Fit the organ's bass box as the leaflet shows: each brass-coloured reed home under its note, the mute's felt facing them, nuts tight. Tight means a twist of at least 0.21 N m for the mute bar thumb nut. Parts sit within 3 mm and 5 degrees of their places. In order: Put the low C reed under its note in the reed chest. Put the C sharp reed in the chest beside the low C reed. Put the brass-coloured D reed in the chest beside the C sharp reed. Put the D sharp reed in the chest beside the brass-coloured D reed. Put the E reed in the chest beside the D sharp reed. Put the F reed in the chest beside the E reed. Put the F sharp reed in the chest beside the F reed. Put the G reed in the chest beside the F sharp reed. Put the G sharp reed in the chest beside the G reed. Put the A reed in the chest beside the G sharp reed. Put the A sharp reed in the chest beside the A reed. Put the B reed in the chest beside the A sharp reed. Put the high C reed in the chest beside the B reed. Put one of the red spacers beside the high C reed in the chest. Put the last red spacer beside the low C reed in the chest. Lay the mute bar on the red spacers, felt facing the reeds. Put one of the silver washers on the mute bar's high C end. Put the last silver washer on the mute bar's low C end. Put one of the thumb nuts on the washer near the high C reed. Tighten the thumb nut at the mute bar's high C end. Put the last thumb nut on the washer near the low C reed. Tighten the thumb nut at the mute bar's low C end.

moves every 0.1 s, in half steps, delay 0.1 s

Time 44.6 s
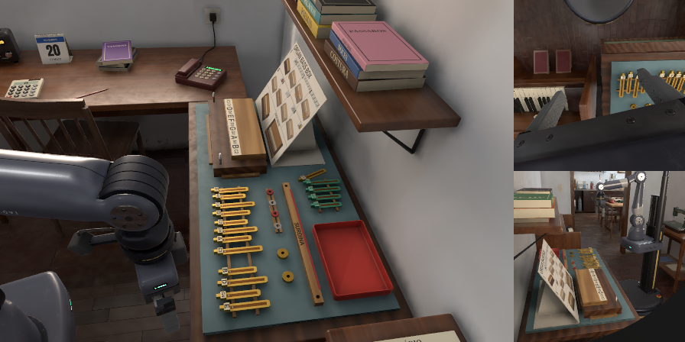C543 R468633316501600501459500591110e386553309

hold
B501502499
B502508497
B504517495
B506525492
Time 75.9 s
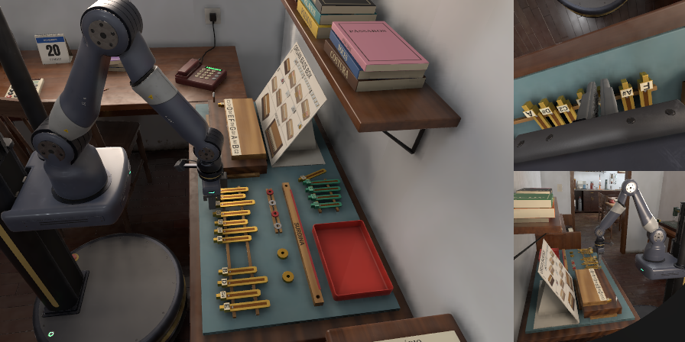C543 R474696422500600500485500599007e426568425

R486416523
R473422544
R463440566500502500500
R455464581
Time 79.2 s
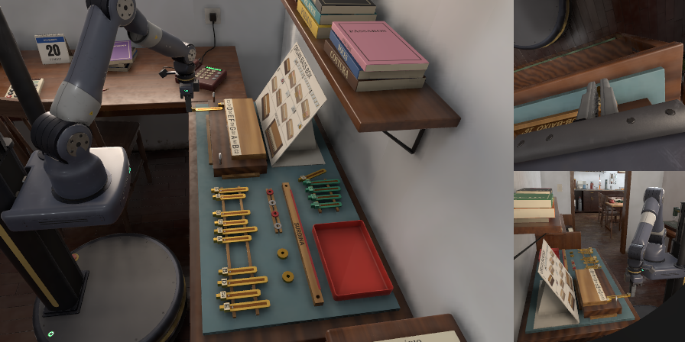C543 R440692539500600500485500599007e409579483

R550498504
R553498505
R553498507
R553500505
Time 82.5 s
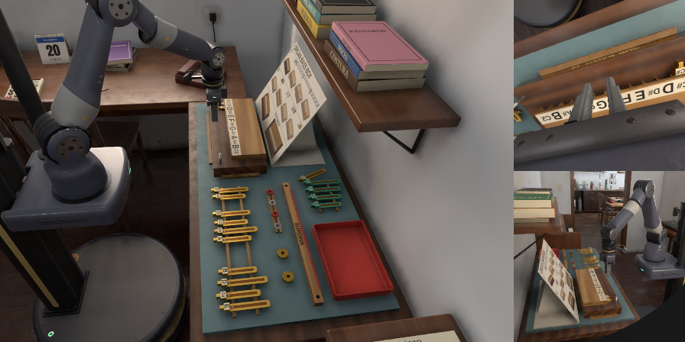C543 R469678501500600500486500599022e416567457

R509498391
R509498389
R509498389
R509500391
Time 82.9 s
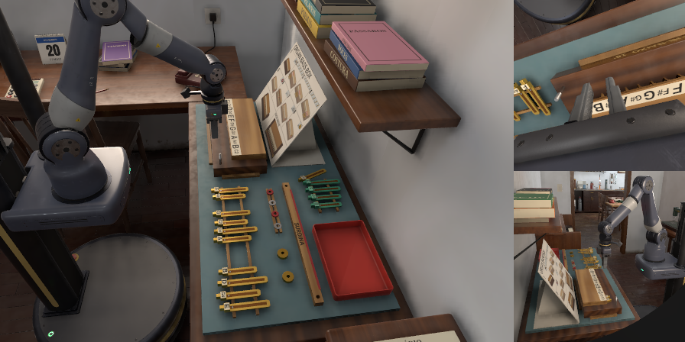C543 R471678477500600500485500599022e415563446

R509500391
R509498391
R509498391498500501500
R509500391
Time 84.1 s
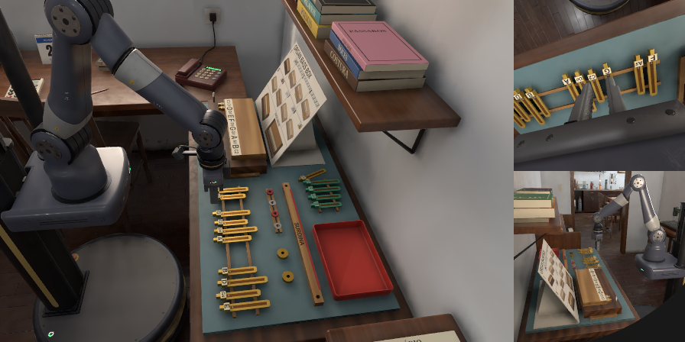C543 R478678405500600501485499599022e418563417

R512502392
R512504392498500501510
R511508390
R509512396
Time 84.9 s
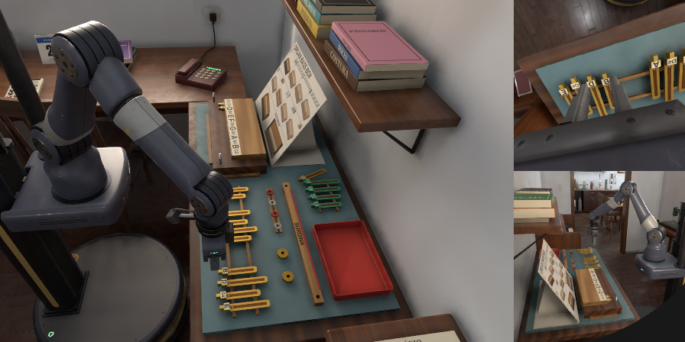C543 R483685360500600500485500599032e428576395

R502524490
hold
R498500501
hold
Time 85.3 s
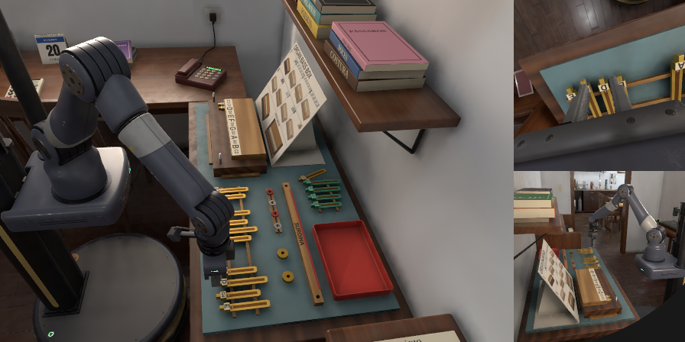C543 R483690357500600500485500599032e429578394

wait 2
R499498503
hold
R499500503
hold
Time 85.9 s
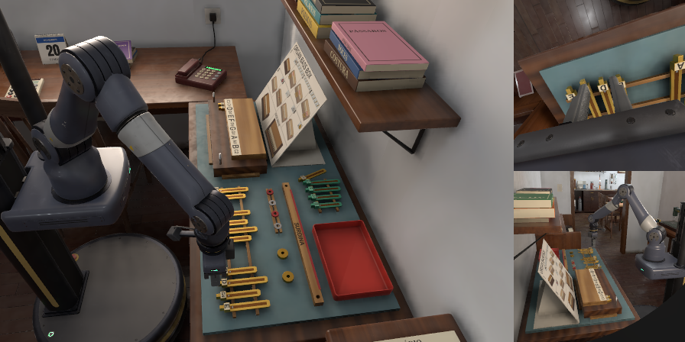C543 R483690358500600500485500599032e429577394

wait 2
R498514501502500499485
R498530501
R498540501500500500500
R498538501
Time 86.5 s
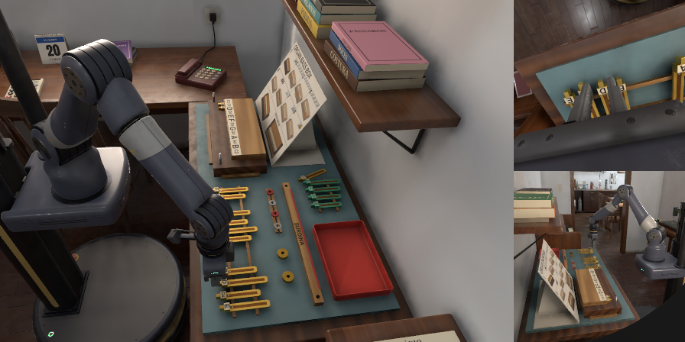C543 R483695358500600500485500599017e431580392

R500526500
R502514499
R504506500
R505504502
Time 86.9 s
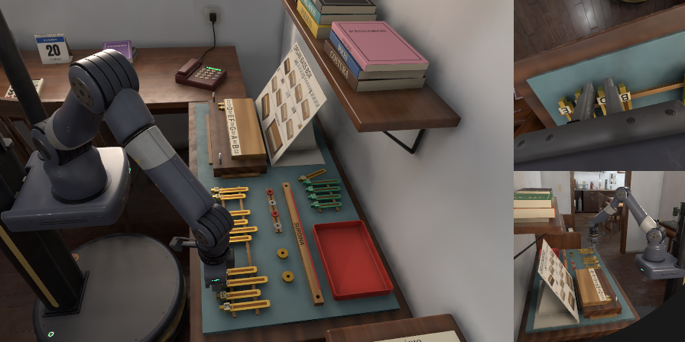C543 R483700358500600500485500599017e433582391

hold
hold
R498498501500500500483
hold
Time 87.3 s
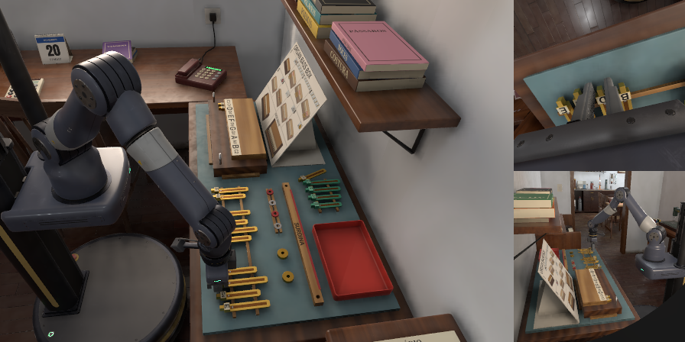C543 R484701358500600500485500599017e434583391

hold
hold
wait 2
R498474501
R498448505
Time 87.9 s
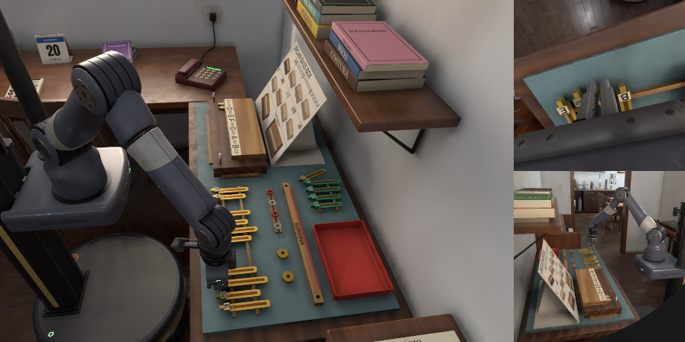C543 R484700358500600500485500599007e433582392

R495424518
R490412533
R482422558
R474444581
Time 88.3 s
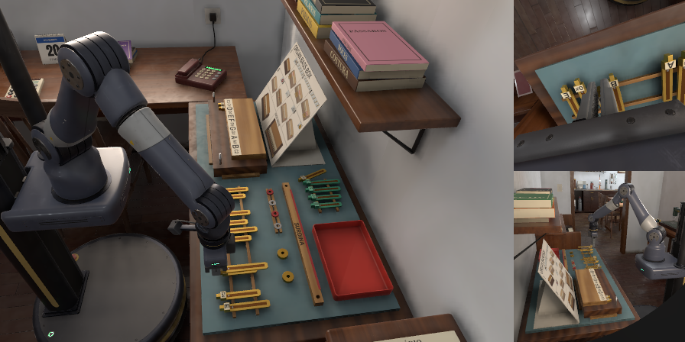C543 R482683363500600500485500599007e424571400

R470470596
R468486601
R467496604
R468498601
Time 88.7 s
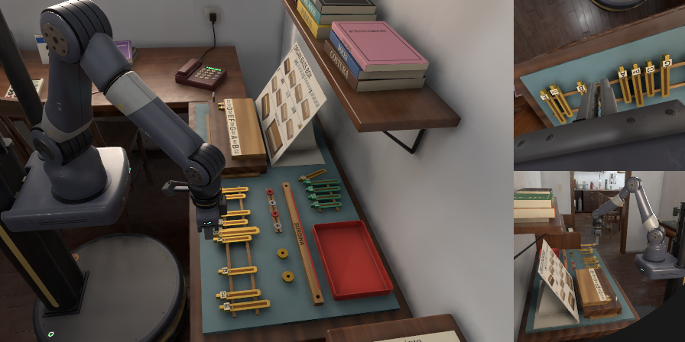C543 R476678384500600500485500599007e416564412

R469498603
R470498602
R468500601
R469500603
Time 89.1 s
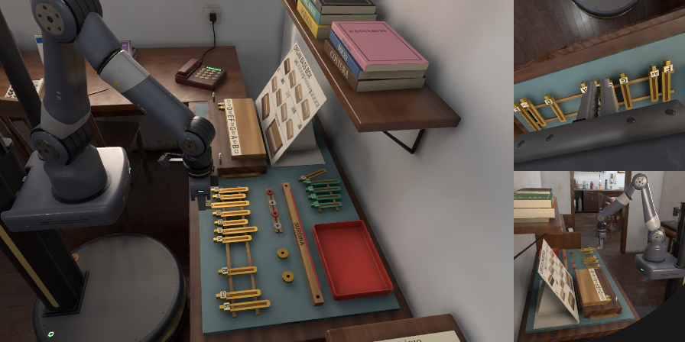C543 R469678408500600500485500599007e410559422

R468498601
R470498600
R469498603
R470500602500500500500
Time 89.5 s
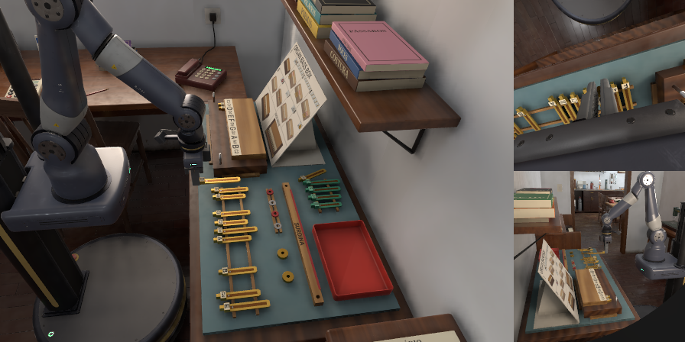C543 R462678430500600500485500599007e404557430

R470500602
R469500603
R472500602
R474502605502502499500
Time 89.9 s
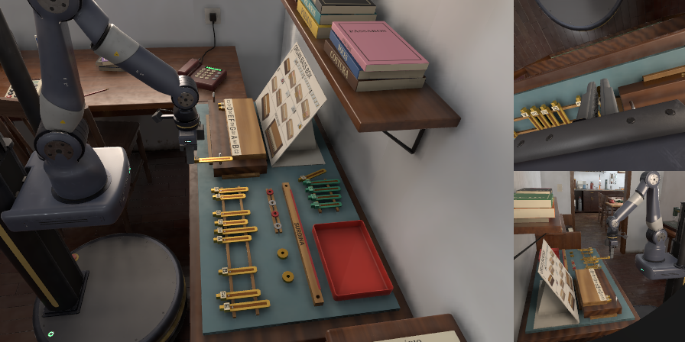C543 R455678453500600499485501599007e401557437

R478506604
R481508606502500499500
R485512605
R485514605
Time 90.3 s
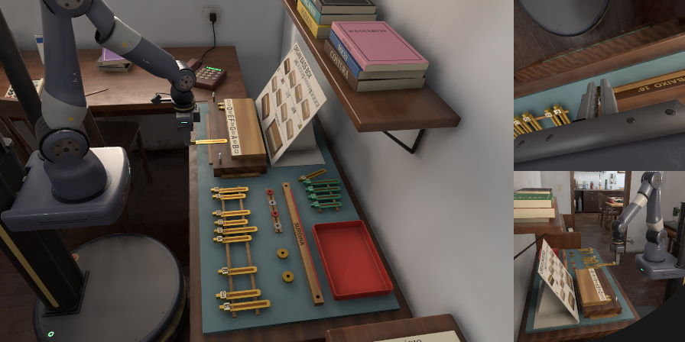C543 R449679477500600499486501599007e403559446

R486514604
R486516604
R488516608
R487516606502500499500
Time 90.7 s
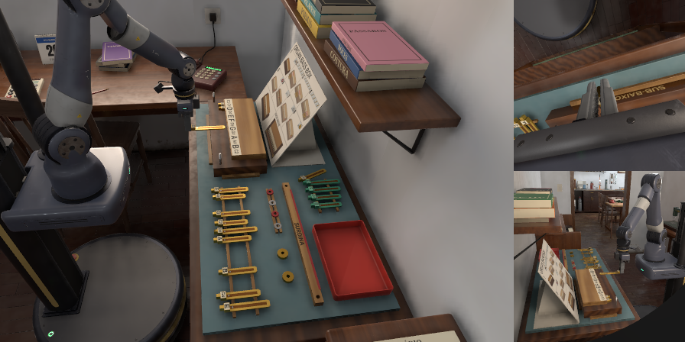C543 R446683500500600499486501599007e406564460

R486516604
R487516601
R490516587
R490518568
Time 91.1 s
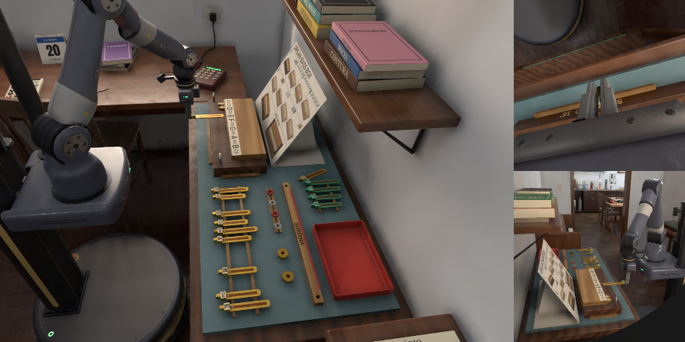C543 R443687523500600499486501599007e408571473

R494522546
R498526529
R499516513
hold
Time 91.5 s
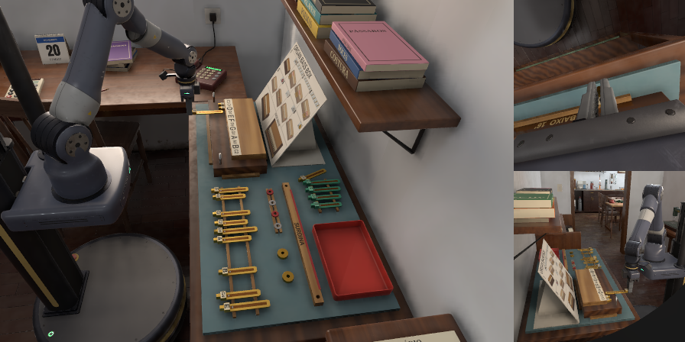C543 R441692532500600500486500599007e409576479

R499498498
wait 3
R498498496
R500498496
R500498496
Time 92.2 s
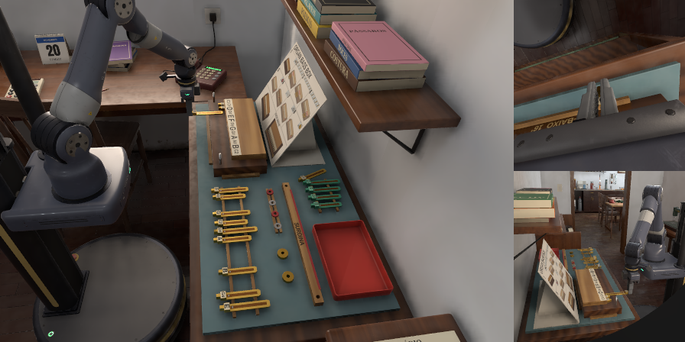C543 R441692532500600500486500599007e409576479

hold
hold
hold
R518498501
R539498505
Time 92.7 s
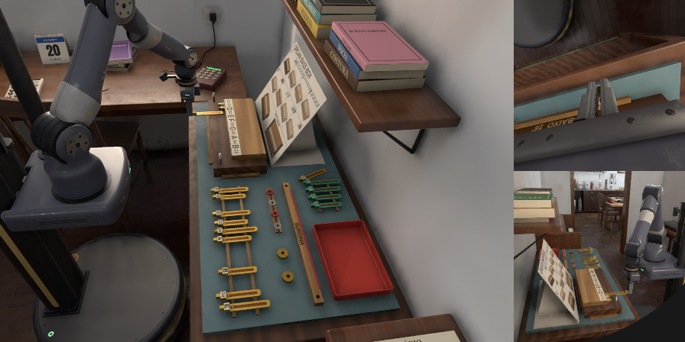C543 R443692532500600500486500599007e410576479

R551500506
R553498505
R553498505
R551498506
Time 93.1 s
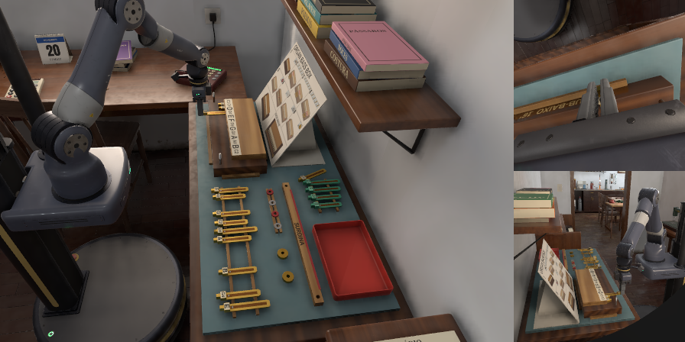C543 R454692534500600500485500599007e416580480

R553500505
R550498504
R544498505
R537498504
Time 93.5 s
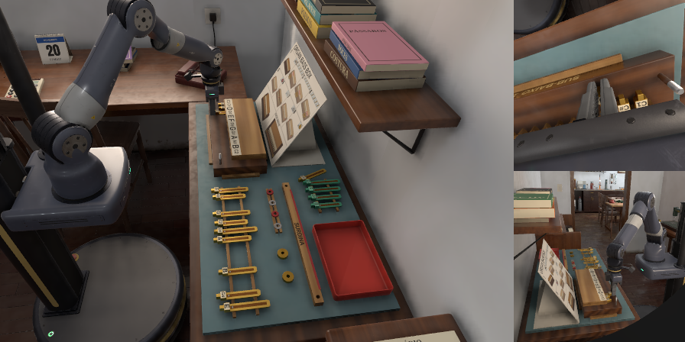C543 R465692535500600500485500599007e422585482

R525498502
R515498500
R508498499
hold
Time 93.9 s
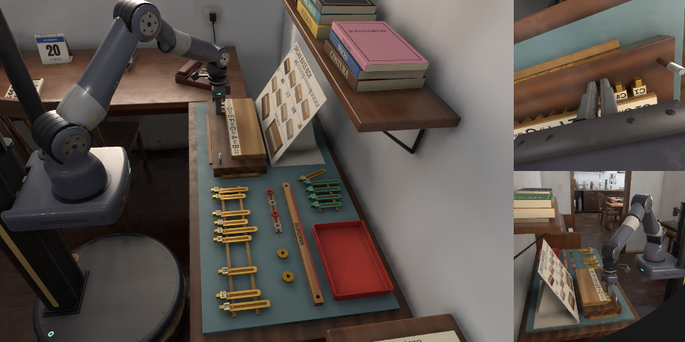C543 R469692536500600500485500599007e424587482

hold
R499498498
hold
hold
hold
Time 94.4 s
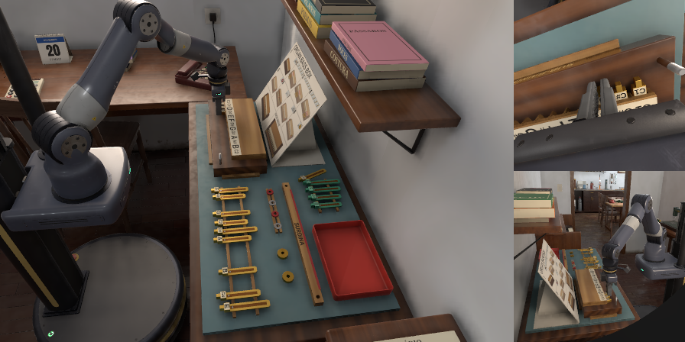C543 R469692536500600500485500599007e424587482

R499498498
hold
hold
hold
R499498498500500500510
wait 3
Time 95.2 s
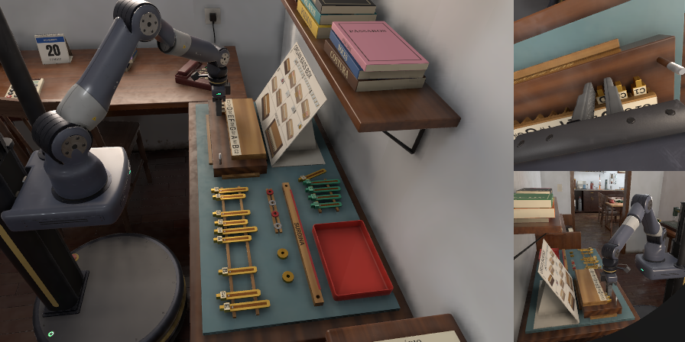C543 R469692536500600500485500599017e424587482

R499494498
R499472498
R497450493
R489438470
R484438444500500500505
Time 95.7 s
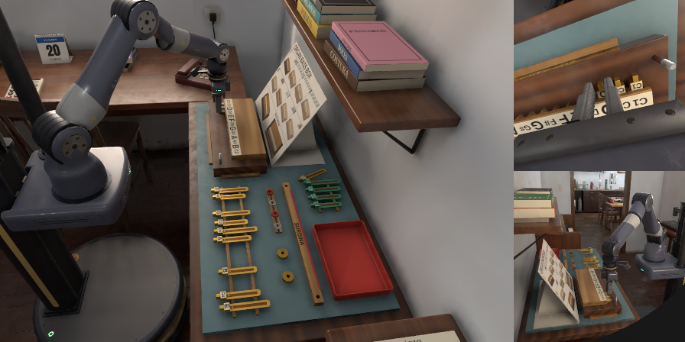C543 R468685535500600500485500599017e421581478

R490460417
R501486397
R506496388
R507498390
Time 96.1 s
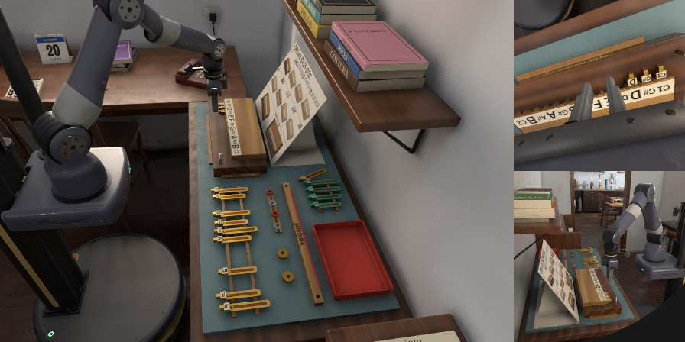C543 R467678515500600500485500599022e417571465

R507498390
R507498390
R506498388
R506498388
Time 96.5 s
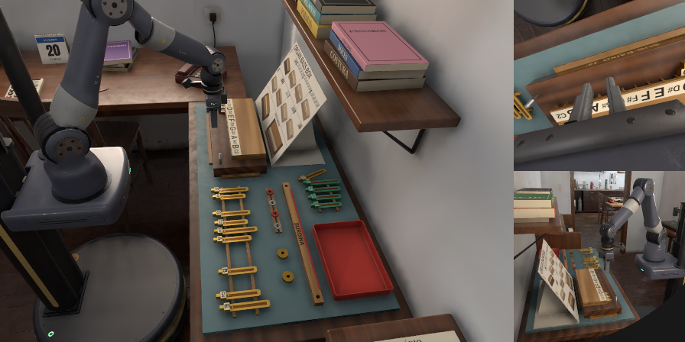C543 R469678491500600500485500599022e415565453

R507498390
R507498390
R509498389
R508500392
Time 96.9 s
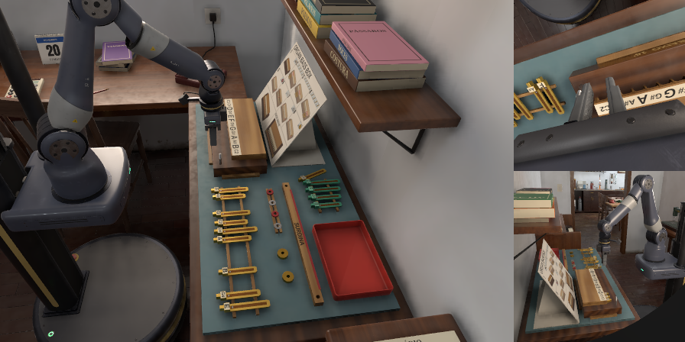C543 R471678467500600500485500599022e414562442

R508500392
R507498390
R509498389500500500500
R508500392
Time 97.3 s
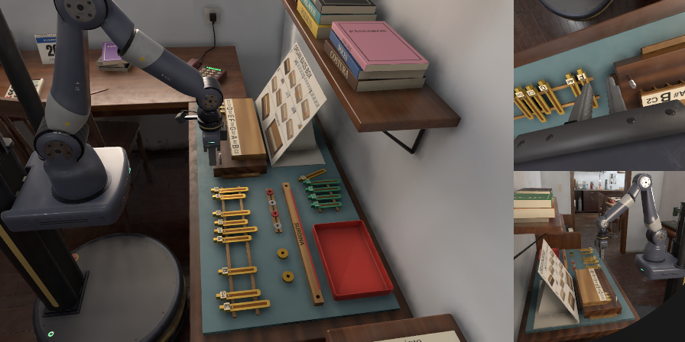C543 R473678443500600500485500599022e413561432

R509502389
R508504392
R509508389498498501500
R508514394498498501510
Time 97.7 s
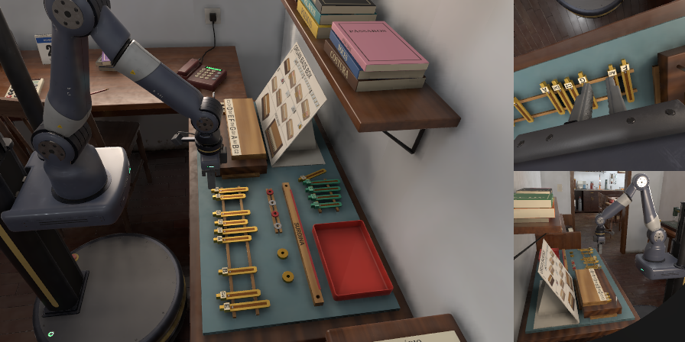C543 R475679418500600501485499599022e415562423

R508528403
R507538416
R504540448
R502538475
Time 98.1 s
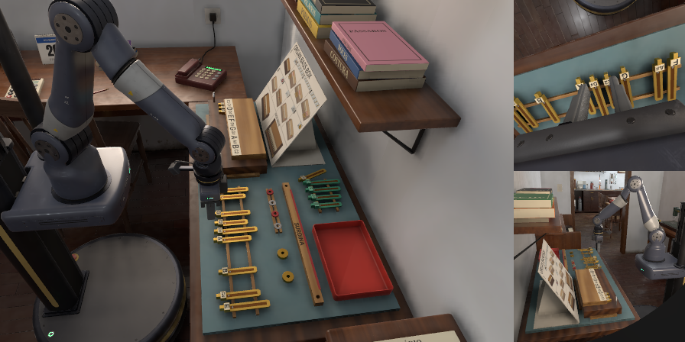C543 R477686399500600500484500599032e422566414

R499522494
R500506500
hold
hold
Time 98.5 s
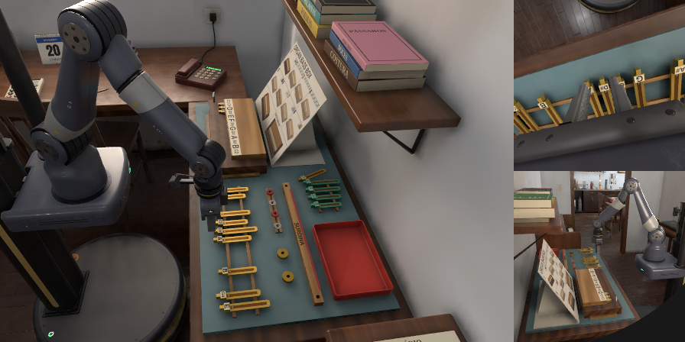C543 R477690397500600500484500599032e424567413

hold
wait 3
R499516503500500500482
R499532503
R498540501
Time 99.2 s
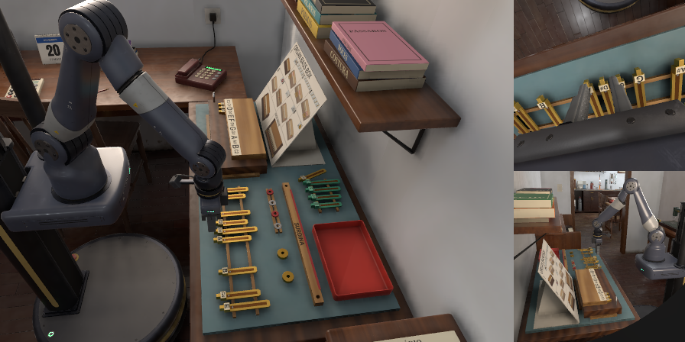C543 R477692397500600500484500599023e426569413

R500538500
R500528500
R503516501
R504508500
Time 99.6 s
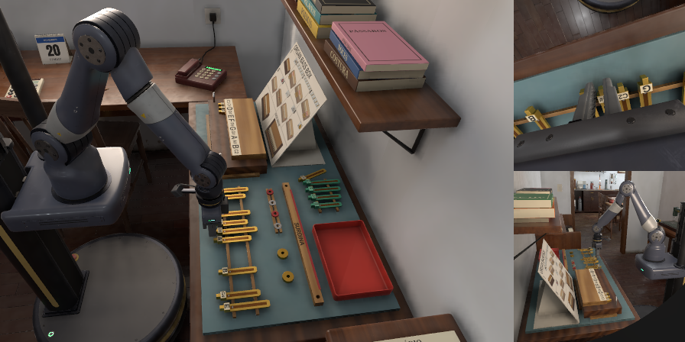C543 R477700397500600500484500599014e431572412

R504504500
R503500501
hold
hold
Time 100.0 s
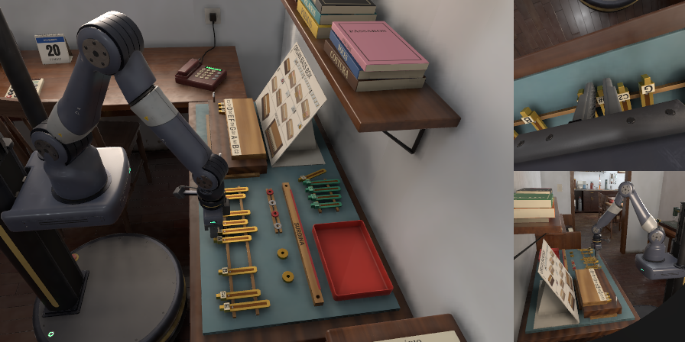C543 R478700398500600500484500599014e432573412

R498500501500502500486
hold
hold
R499498498
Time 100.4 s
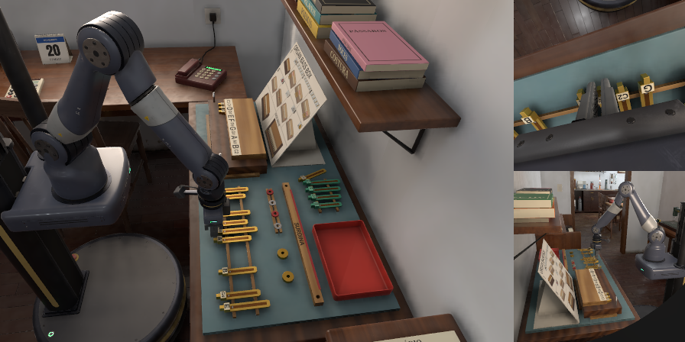C543 R478701398500600500485500599007e432573412

hold
hold
hold
R498474501
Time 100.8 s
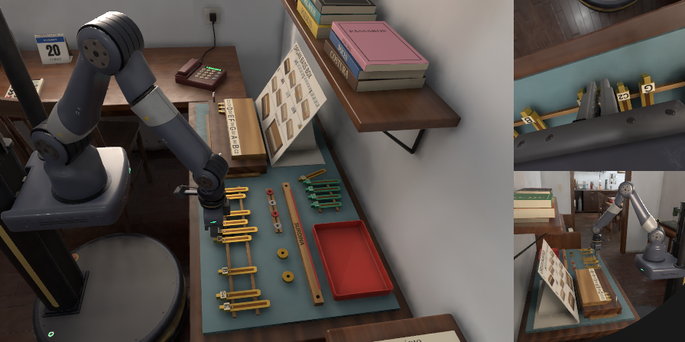C543 R478701397500600500485500599007e432573412

R497448503
R492424517
R487412534
R477424558
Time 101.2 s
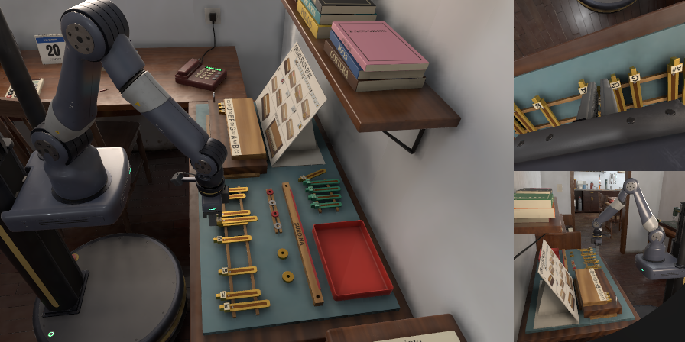C543 R476685401500600500485500599007e421565417

R469446579
R464470592
R461488600
R461498600502500499500
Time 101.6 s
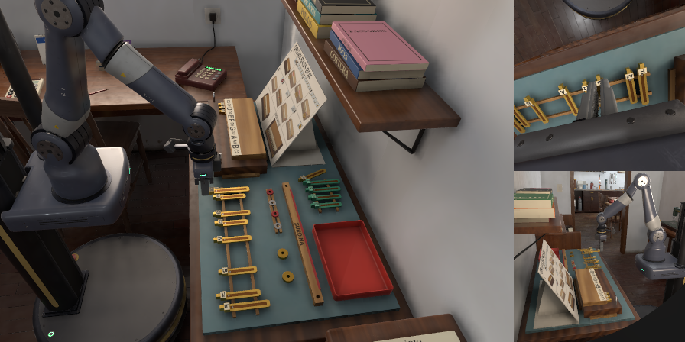C543 R469678421500600499485501599007e410559426

R460500603
R461500602
R463500599
R461500602
